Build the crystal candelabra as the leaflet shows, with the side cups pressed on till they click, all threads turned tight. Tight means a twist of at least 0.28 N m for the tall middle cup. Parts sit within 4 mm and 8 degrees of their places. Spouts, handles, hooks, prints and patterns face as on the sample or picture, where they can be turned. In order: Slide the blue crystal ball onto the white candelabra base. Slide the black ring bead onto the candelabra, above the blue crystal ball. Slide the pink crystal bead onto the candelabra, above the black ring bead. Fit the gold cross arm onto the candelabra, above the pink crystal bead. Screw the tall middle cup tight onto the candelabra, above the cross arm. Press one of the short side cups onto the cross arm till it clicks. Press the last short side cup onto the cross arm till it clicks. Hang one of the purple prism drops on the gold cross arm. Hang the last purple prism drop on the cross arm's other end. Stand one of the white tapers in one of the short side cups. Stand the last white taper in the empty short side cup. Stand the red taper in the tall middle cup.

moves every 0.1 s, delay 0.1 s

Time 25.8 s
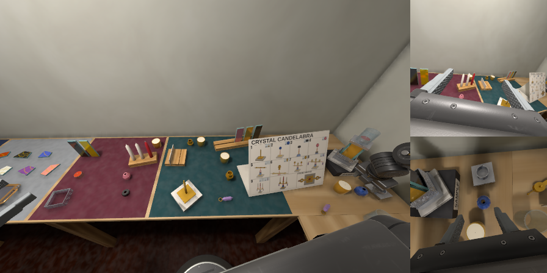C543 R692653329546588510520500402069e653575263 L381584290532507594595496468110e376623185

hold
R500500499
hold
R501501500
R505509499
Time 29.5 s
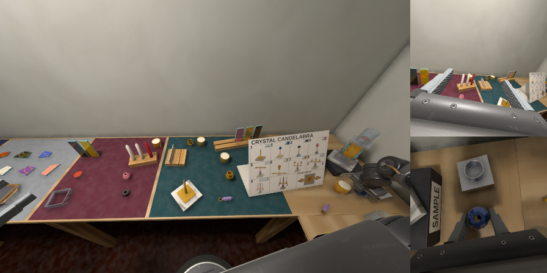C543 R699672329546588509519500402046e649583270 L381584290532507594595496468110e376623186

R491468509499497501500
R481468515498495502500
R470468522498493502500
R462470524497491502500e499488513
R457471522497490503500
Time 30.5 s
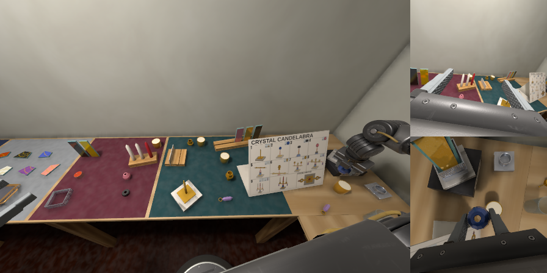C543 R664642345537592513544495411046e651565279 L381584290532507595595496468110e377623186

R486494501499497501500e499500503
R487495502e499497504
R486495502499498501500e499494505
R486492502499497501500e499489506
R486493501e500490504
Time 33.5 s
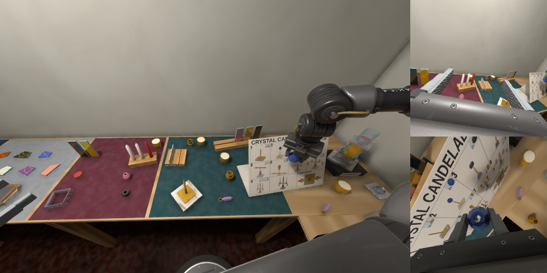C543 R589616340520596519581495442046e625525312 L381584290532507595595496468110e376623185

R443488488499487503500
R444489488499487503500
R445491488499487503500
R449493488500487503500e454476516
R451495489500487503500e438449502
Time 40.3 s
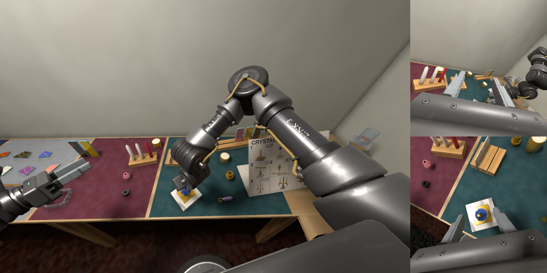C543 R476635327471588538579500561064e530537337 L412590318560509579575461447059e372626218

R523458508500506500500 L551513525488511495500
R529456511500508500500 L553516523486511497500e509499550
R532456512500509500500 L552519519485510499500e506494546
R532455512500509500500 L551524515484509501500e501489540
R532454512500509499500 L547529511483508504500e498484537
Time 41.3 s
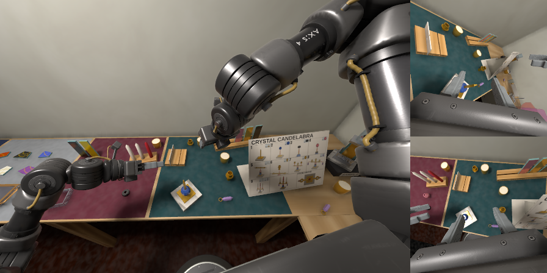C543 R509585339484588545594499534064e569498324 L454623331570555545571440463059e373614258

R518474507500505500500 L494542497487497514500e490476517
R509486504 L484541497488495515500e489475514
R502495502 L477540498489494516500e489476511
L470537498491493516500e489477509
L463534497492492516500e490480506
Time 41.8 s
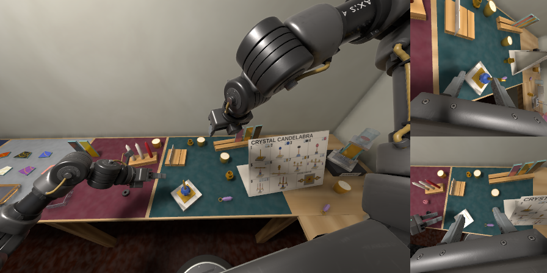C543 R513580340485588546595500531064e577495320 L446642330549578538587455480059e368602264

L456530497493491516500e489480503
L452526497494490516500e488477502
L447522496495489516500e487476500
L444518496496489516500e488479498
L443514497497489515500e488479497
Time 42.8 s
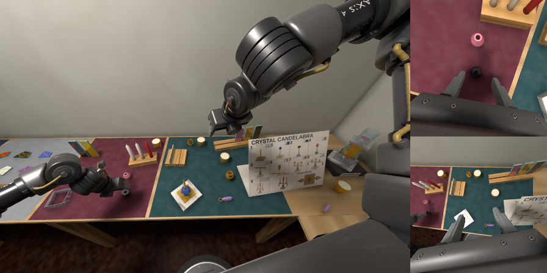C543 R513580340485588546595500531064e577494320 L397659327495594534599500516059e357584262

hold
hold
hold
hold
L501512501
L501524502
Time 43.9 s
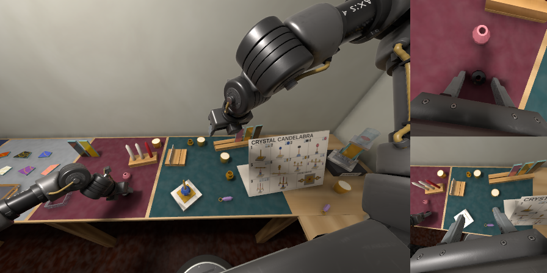C543 R513580340485588546595500531064e577494320 L397673329495594534599500516059e360592261

hold
hold
hold
L501500500500500500495
hold
hold
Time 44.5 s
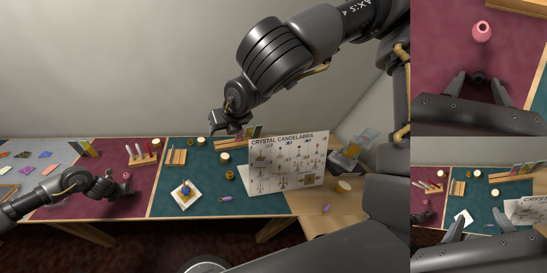C543 R513580340485588546595500531064e577494320 L397675329495594534599500515054e360593261

L500499500500500500495
L500499500500500500495
L500500500500499500495
L500500500500499500495
L500500500500500500495
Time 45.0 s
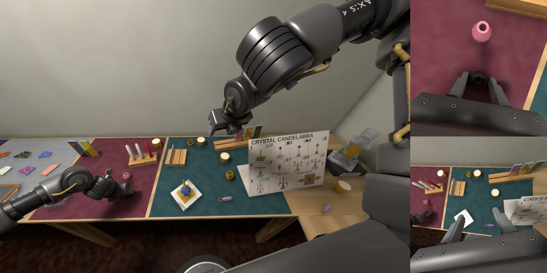C543 R513580340485588546595500531064e577494320 L397675329495594533599500516042e360593262

L500500500500501500495
L500500500500500500495
L500500499500500500495
hold
L500500500500500500495
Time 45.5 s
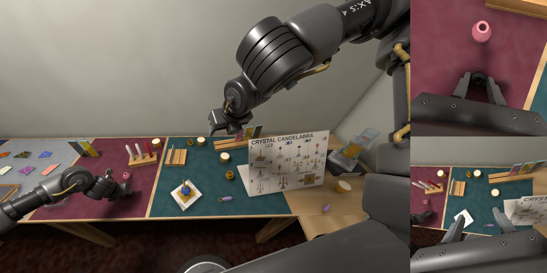C543 R513580340485588546595500531064e577494320 L397675329495594534599500515037e360592261

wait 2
L501487500
L504474500
L515468500500502501500
L528469499500504501500e507485521
L541470499500505501500e513478532
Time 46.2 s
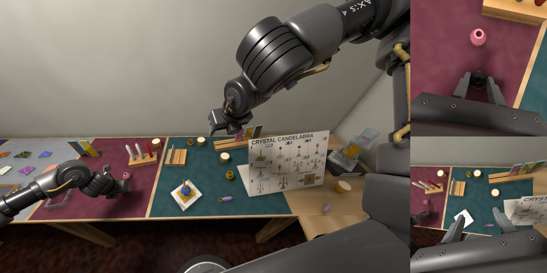C543 R513580340485588546595500531064e577494320 L402664329495594534599500513037e361587266

L548472498500506501500e518469540
L552474496500506501500e525463545
L552474495499506500500e530459545
L552474495499506500500e538454545
L552474496499506500500e542450543
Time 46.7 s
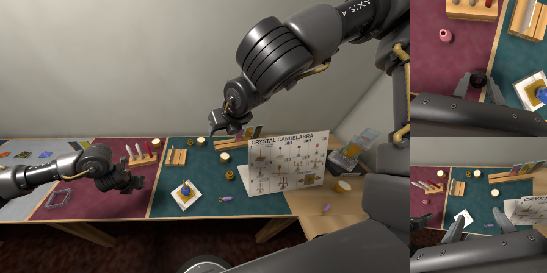C543 R513580340485588546595500531064e577494320 L427650327498594535600501503037e375568288

L552474497499507500500e548449537
L553474498499507500500e552450532
L553475500500506500500e553459526
L553477501500506499500e550466519
L553481501499507499500e548470514
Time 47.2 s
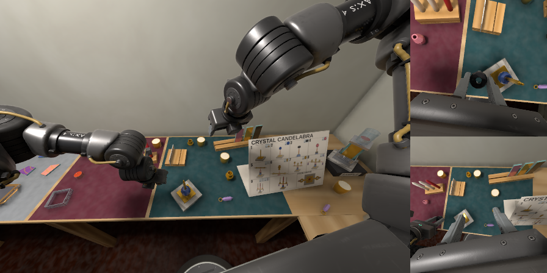C543 R513580340485588546595500531064e577495320 L455637326502594534600501491037e402544305

L550484501499506499500
L538495501500505499500
L525505500500503499500
L511507500
hold
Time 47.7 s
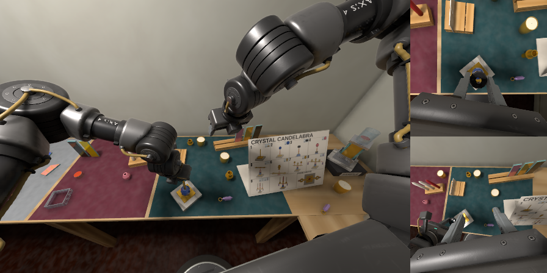C543 R513580340485588546595500531064e577494320 L475633327506594533598500483037e417541309

L499500500
hold
L500501500
L500507501498500500500
L499514501496500501500
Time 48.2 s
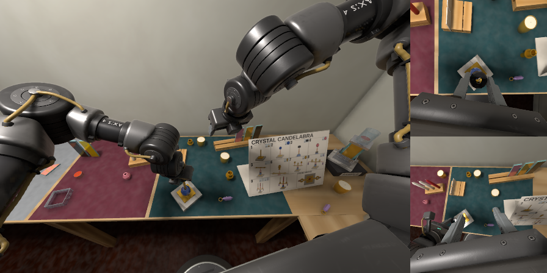C543 R513580340485588546595500531064e577494320 L475635327506594532598499483037e417542309

L499517501
L499514500
L500508499
hold
hold
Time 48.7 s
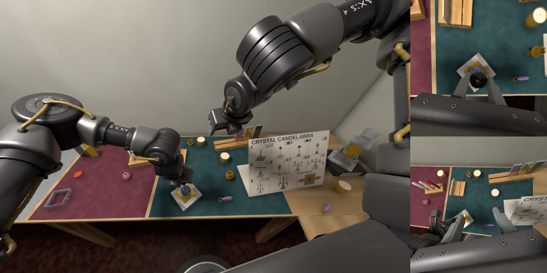C543 R513580340485588546595500531064e577494320 L475641327505595530598500483037e418547309

hold
L500511500499500500500
L500523500
L500529500
L500527501
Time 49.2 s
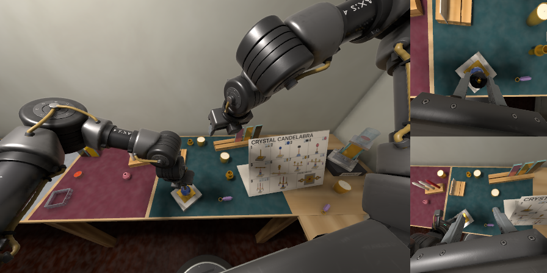C543 R513580340485588546595500531064e577494320 L475647327505596529599500483037e418553310

L500520500
L500513500
L500507500
hold
hold
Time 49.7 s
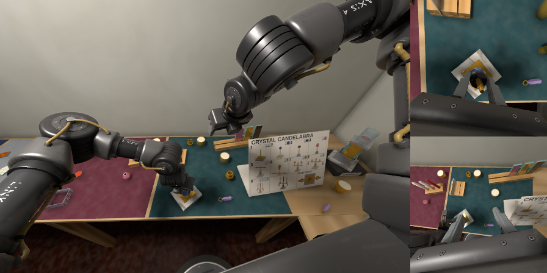C543 R513580340485588546595500531064e577494320 L475655327505596529598500483037e418559310

hold
L500499500500500500518
hold
hold
hold
hold
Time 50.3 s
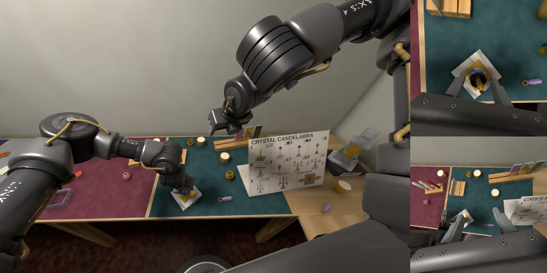C543 R513580340485588546595500531064e577494320 L475655327505596529598500483055e418559310

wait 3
L500486499500500500504e500486501
Re499498501 L500472499e499474500
L500464498e498470499
L499463498e497470498
L497461499e494468496
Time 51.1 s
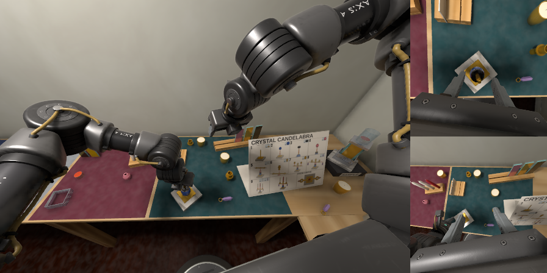C543 R513580340485588546595500531064e577495320 L475640327505596529598500483059e418548309

L491465500500500500500e489471494
L475480504500499500500e473483491
L458496508501498500500
L448509510501497499500
L446514512501497499500
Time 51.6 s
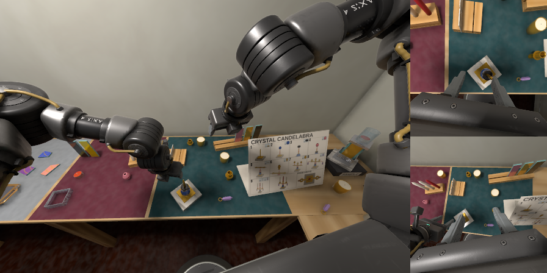C543 R513580340485588546595500531064e577494320 L459633329505595530599499485059e401541304

L446517513501498500500
L448518513501498500500
L448519513501497500500e461513478
L449519514501497500500
L448520514501497500500
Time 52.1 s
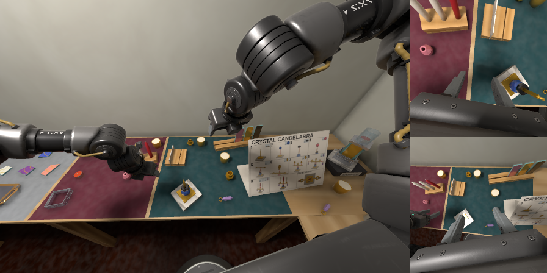C543 R513580340485588546595500531064e577494320 L429644337504595532600499490059e379549293

L448521514501497500500
L448520515501497501500
L449518515501498501500
L449517516501498500500
L451517515501497500500e488510487
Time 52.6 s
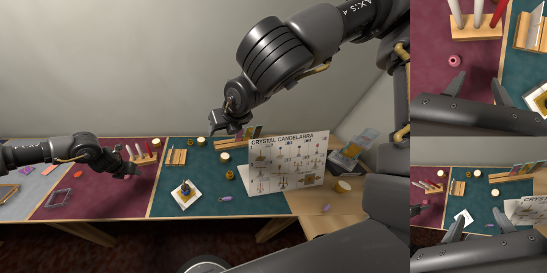C543 R513580340485588546595500531064e577494320 L401655345502594533600499495059e366557282

L458514513e493507492
L470509510501498500500e495505494
L484504505
hold
L500499500
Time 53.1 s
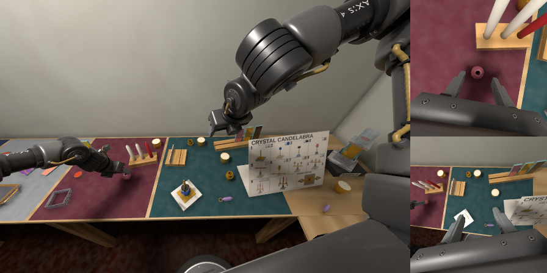C543 R513580340485588546595500531064e577495320 L390659349502594534600499497059e364560279

hold
L500502501
L500512503
L500523504
L500528505
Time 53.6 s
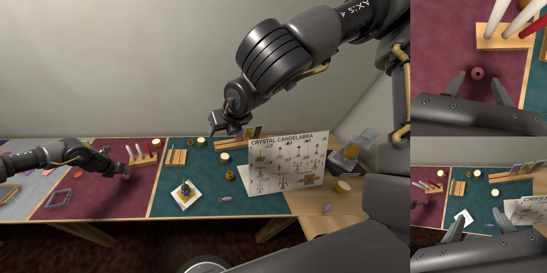C543 R513580340485588546595500531064e577495320 L390663350501594534600499497059e366563281

L500528505
L500523504
L500517503
L500508501
L501503500
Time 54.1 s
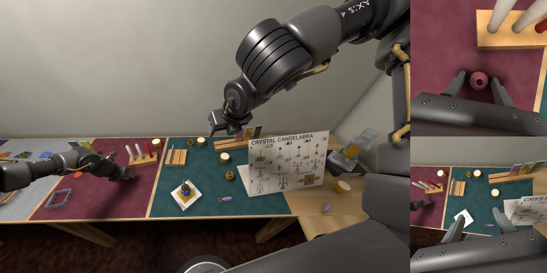C543 R513580340485588546595500531064e577495320 L390674352501594534600500497059e369571283

hold
hold
L500499500500500500495
hold
hold
L500500500500500500495
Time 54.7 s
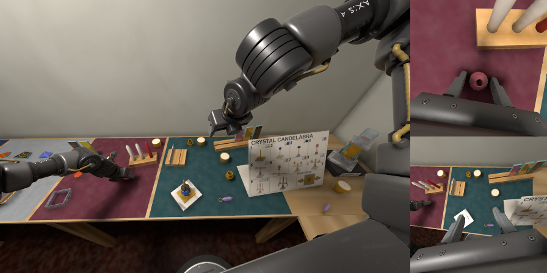C543 R513580340485588546595500531064e577495320 L390674352501594534600500497054e369571283

hold
L500500500500500500495
hold
L500500500500500500495
hold
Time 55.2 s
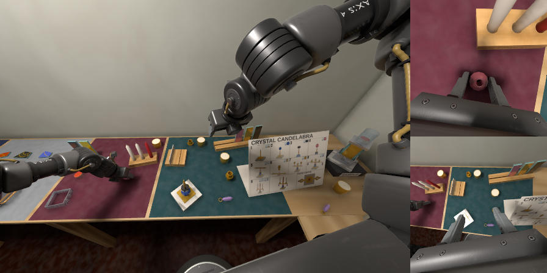C543 R513580340485588546595500531064e577495320 L390674352501594534600500497039e369571283

L500500500500500500495
hold
L500500500500500501495
hold
L501500499500500500500
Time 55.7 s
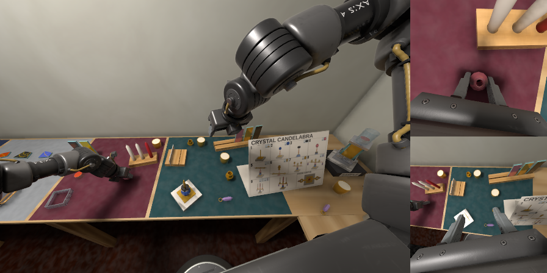C543 R513580340485588546595500531064e577495320 L390674352501594534600500497037e369571283

hold
L500500500
hold
L500498500
L501487500
L504476499
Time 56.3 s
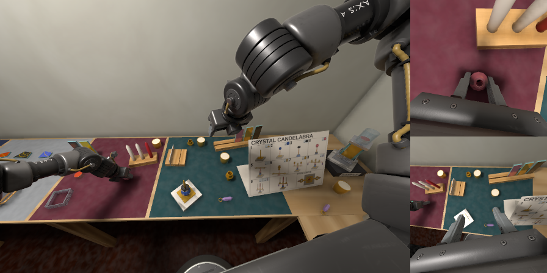C543 R513580340485588546595500531064e577495320 L390672352501594534600500497037e369570282

L515471495500501500500
L528473491e500481503
L540476489499502500500e506483508
L547478487499503500500e511485512
L550479486499503500500e514487514
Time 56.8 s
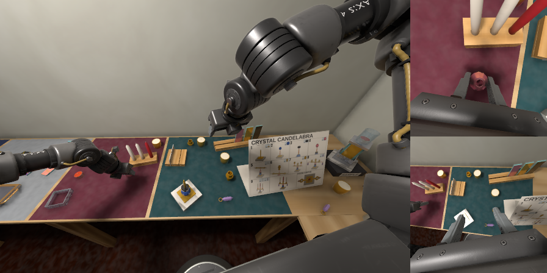C543 R513580340485588546595500531064e577495320 L406659347502594534600500494037e370560285

L550479485499502500500e516487516
L550477485500502499500e519485517
Re499499500 L549479484500503500500
L549478484499503500500
L550476486500503500500
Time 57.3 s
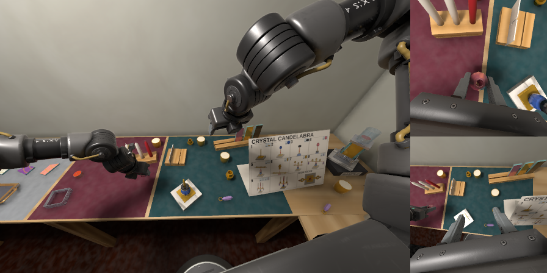C543 R513580340485588546595500531064e577494320 L433646339503594533599500490037e381552294

L549480485500503500500
L550478486
L550478486499502500500
L550478486500503500500
L550480486500503500500
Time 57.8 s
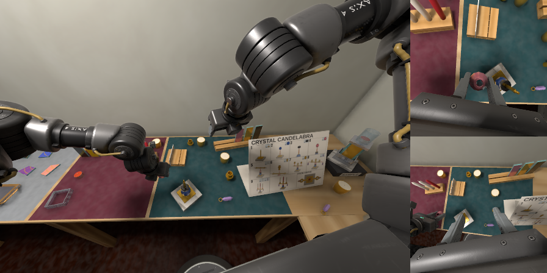C543 R513580340485588546595500531064e577494320 L459635331505594533599500485037e401544304

L546484487500502500500
L535494491
L522504494500501500500
L510506497
hold
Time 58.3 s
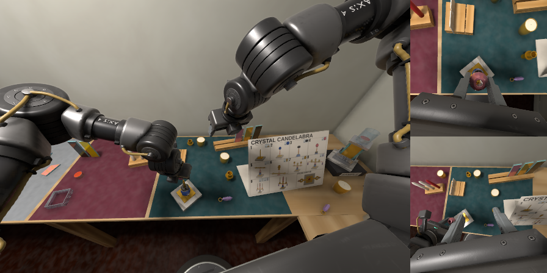C543 R512580340485588546595500531064e576494320 L475632327505594533599500483037e417542309

hold
L500499499
L501501499
L501509500
L500518501e502513502
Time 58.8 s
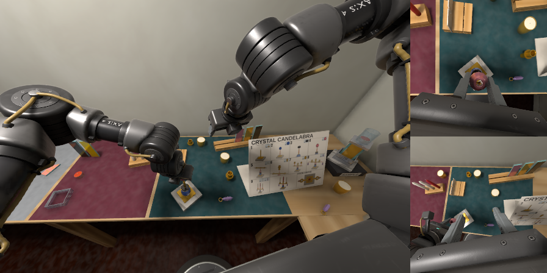C543 R513580340485588546595500531064e577494320 L475634327506594533598500483037e417543309

L499519501e502513502
L500515500e501509501
L500508499e499505500
hold
hold
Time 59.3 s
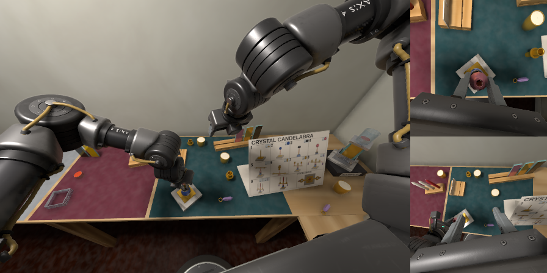C543 R513580340485588546595500531064e577494320 L475640327506594533598500483037e418547309

hold
L500509500499500500500
L500518500
L500521499
L500518499
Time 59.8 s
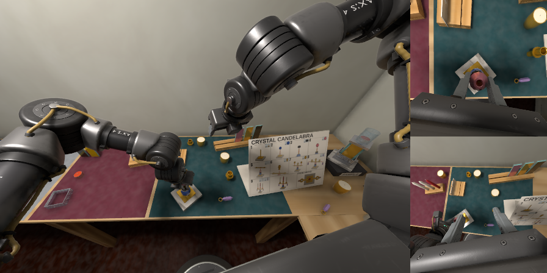C543 R513580340485588546595500531064e577494320 L476646327506594532598500483037e418552310

L500514499
L500509499
L500505499
hold
hold
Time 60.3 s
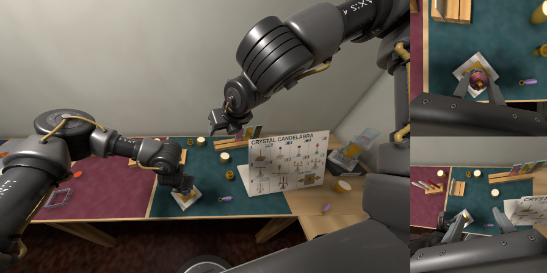C543 R513580340485588546595500531064e577494320 L476651327506594533598500483037e418557310

L500500500500500500518
hold
hold
hold
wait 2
R492508494495505503495 L500487499
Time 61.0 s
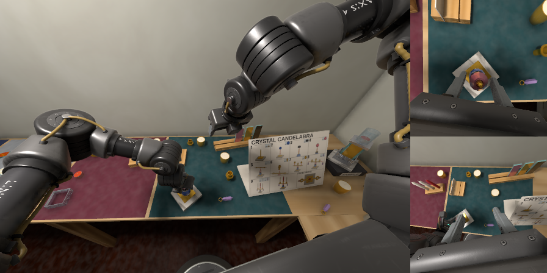C543 R513580340485588546595500531064e577494320 L476651327506594533598500483055e418557310

R486516488489510505500 L499474498
R490520487487512506500 L499467498
R499522488487513507495 L497466498
R510522491487513507500 L489470496500498500500
R518523492487514507496 L478475493500496500500
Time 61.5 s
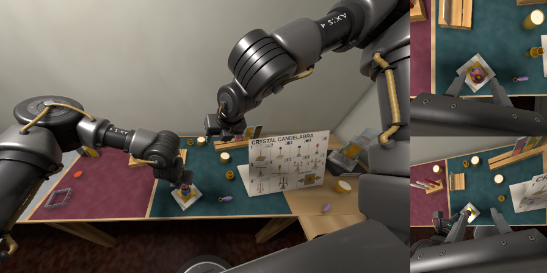C543 R511590335483594529599515509054e578502326 L474636326506594533599500484055e415544309

R524523494487514506500 L465482491500493501500e471479490
R528523495488514506500 L454488489500491500500e466484487
R532523496488515505500 L450490488500491500500e463480483
R536524496488515504500 L449490488500491500500e465477480
R541524497488516504500 L450490488500490501500e461481478
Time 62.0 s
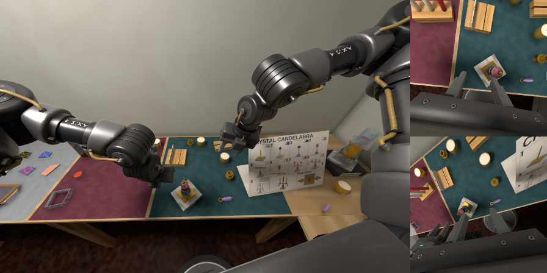C543 R524602332479597514595523480050e599517327 L453629321502594534600500497055e397533300

R543523497489516504500 L451490488499490500500e460489475
R545522497489516504500 L451490488499490500500e459492472
R546522497489516503500 L449490488500491500500e459493468
R548522497490516503500 L450491488500491501500
R549522497490517502500 L453490489500491501500
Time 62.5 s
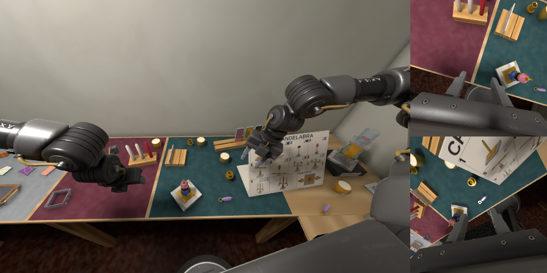C543 R551615331474596500581522446050e626533314 L424623314495594534599500516055e375529285

R552521496490517501500e539525464 L462492490500492500500
R553521495491517501500e533522462 L472494493500494500500
R553520494491517501500e530523461 L484497496
R553519493491517500500e525525463
R554518493491518499500
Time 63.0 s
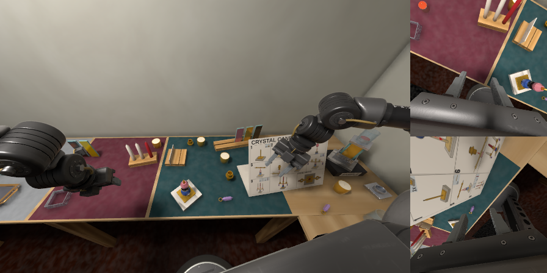C543 R579626328470595492559512420050e644547294 L411620311492594533597500525055e364528274

R554518492492518499500
R553516490492517498500
R554515488492517497500
R553514488493517497500
R553514487493517497500e508509474
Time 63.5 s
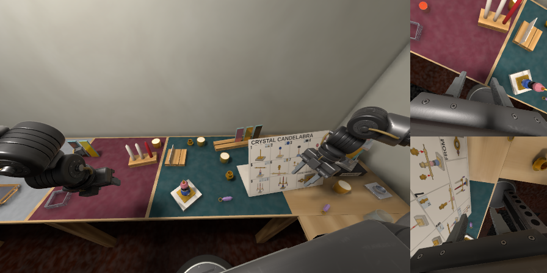C543 R607635322468594488530498405050e652558276 L411620311492594533597500525055e365528274

R554513486493517496500e506502478
R556513485494517494500e505497482 Le500500500
R554512485494517494500e504494485
R554511483494517494500e504493488
R553510483495516493500e502490490
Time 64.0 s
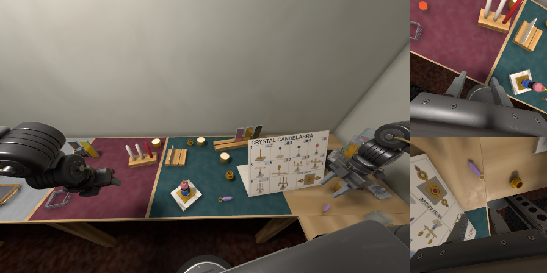C543 R633641315470594486501486401050e654557266 L411620311492594533597500525055e364528274

R554510481495516492500e501488492
R554509480495517491500e500488495
R553509479495516491500e499489499
R553509478496516491500e499488501
R553509477496516490500
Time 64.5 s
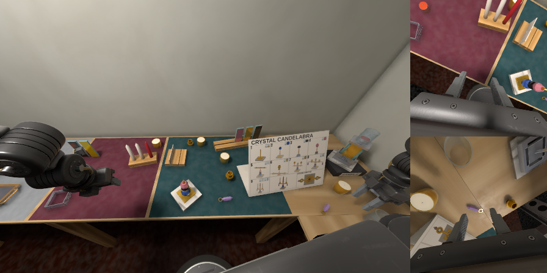C543 R662646303479597485469479407050e655551264 L411620311492594533597500525055e364528274

R552509475496515489500
R552509474496515488500
R551509474496514487500
R551510473496514487500
R551511472496513486500
